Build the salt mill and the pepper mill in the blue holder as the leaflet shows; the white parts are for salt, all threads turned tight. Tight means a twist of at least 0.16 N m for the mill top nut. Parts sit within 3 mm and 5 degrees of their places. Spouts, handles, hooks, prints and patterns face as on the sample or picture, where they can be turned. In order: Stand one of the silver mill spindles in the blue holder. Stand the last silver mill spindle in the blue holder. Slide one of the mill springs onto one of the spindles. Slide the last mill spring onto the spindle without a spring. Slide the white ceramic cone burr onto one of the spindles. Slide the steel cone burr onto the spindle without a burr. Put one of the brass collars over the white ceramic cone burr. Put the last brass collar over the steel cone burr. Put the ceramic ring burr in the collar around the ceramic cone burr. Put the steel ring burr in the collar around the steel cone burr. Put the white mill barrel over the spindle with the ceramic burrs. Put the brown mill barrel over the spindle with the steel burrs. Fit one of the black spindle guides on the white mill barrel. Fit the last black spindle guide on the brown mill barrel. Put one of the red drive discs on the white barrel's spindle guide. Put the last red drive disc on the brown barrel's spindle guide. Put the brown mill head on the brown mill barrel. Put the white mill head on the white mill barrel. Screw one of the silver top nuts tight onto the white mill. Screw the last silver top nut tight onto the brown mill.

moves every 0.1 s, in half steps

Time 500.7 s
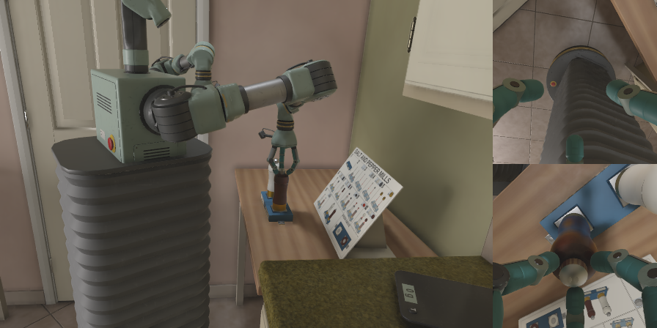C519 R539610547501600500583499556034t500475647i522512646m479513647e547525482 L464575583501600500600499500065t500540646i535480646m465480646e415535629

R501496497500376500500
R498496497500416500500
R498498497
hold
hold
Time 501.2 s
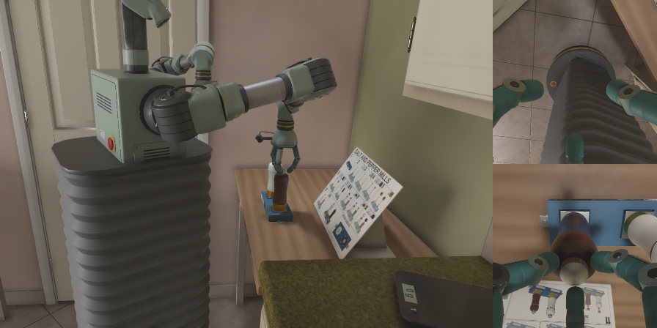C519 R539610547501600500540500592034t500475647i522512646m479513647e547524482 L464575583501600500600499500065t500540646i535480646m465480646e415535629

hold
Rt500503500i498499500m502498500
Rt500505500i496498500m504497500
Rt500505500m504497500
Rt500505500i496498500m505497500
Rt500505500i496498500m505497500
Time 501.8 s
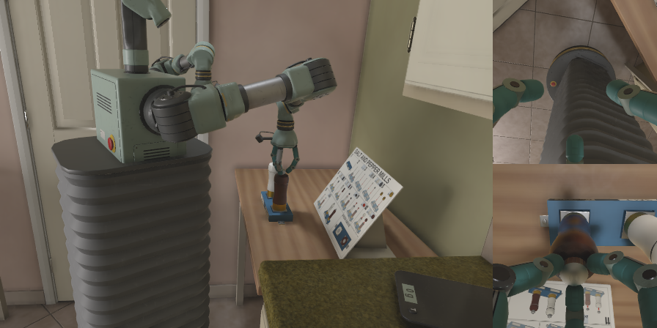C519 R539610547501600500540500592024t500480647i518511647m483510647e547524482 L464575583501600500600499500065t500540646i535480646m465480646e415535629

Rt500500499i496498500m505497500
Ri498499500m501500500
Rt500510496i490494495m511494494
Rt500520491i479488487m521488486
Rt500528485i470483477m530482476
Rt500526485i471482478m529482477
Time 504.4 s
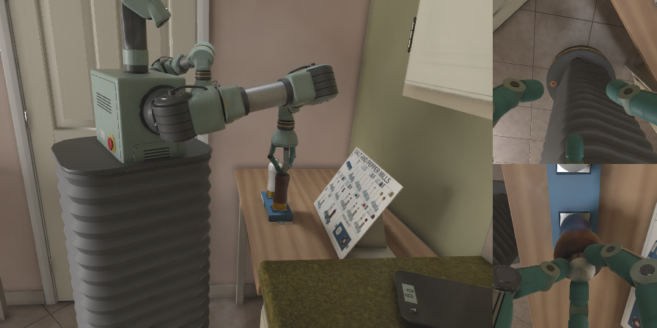C519 R539610547500600500591500458017t500487645i524504647m493509644e548527481 L464575583501600500600499500065t500540646i535480646m465480646e415535629

Rt500501500i497500500m501498500
Rt500499500i501500500m499500500
Rt500497500i502502500m497500500
Rt500496500i501503500m496501500
Rt500492500i503506500m490504501
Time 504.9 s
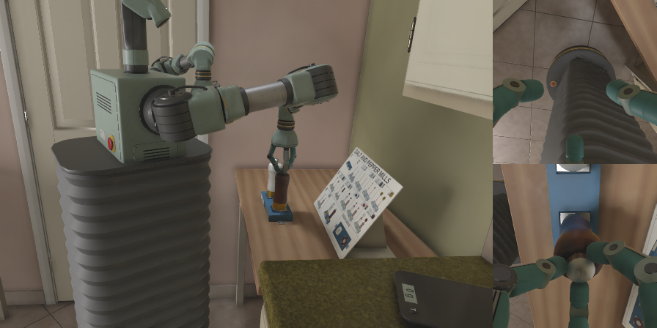C519 R539610547500600500590500457025t500482646i527505647m490511644e548527481 L464575583501600500600499500065t500540646i535480646m465480646e415535629

Rt500486500i504509499m483506501
Rt500486500i500508499m482506501
Rt500492501i498505499m489503501
Rt500499501i497503500m497500501
R498488497
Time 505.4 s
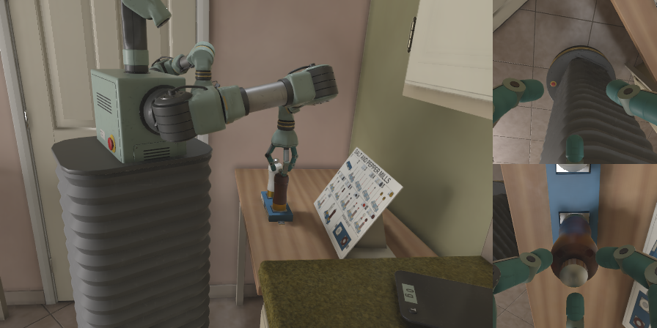C519 R539610547500600500590500457046t500469646i527514646m473516646e548527481 L464575583501600500600499500065t500540646i535480646m465480646e415535629

R498468497
R488444496i499500500
R471424493
R448412492
R424406489
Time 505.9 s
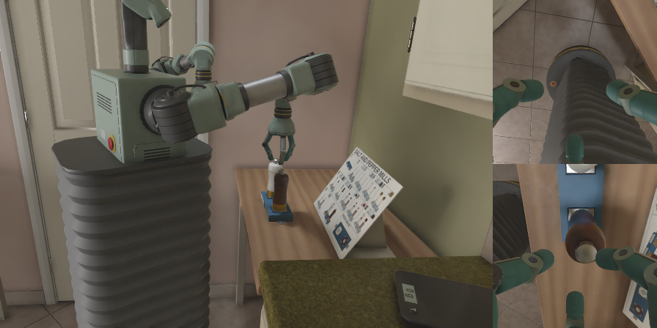C519 R534597546500600500590500457044t500470647i526515647m474515646e547520479 L464575583500600500600500500065t500540646i535480646m465480646e415535629

R407406488
R397410488
R392416487
R392424487
R401440486
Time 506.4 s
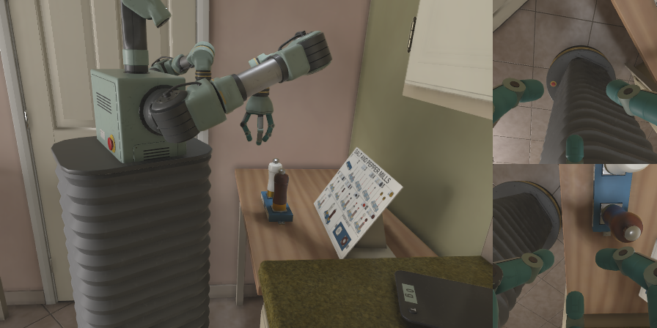C519 R513580544500600500590500457044t500470647i526515647m474515646e541508481 L463575583501600500600499500065t500540646i535480646m465480646e415535629

R419464488
R443484491
R468496493
hold
hold
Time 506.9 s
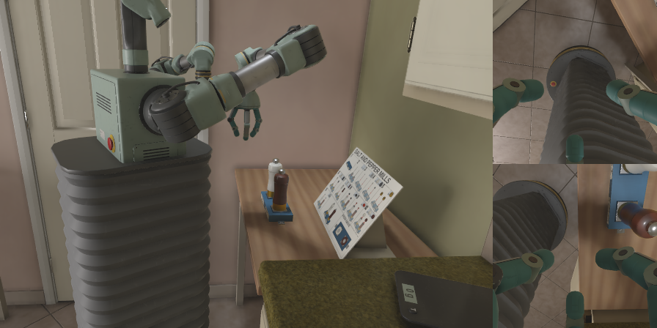C519 R504578543500600500590500457044t500470647i526515647m474515646e539505484 L464575583500600500600500500065t500540646i535480646m465480646e415535629

hold
hold
hold
hold
hold
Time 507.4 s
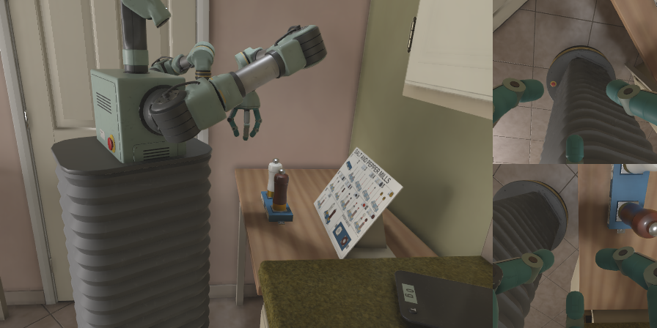C519 R504578543500600500590500457044t500470647i526515647m474515646e539505484 L463575583501600500600499500065t500540646i535480646m465480646e415535629

hold
hold
hold
hold
hold
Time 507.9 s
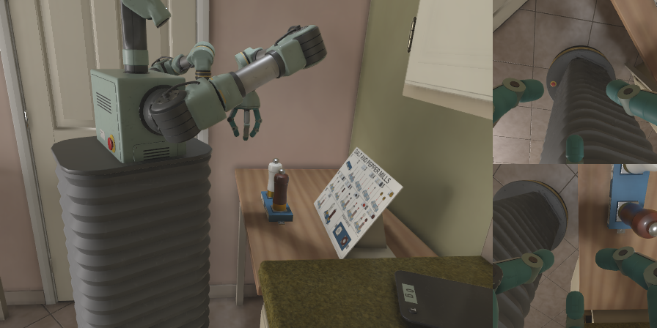C519 R504578543500600500590500457044t500470647i526515647m474515646e539505484 L464575583501600500600499500065t500540646i535480646m465480646e415535629

done
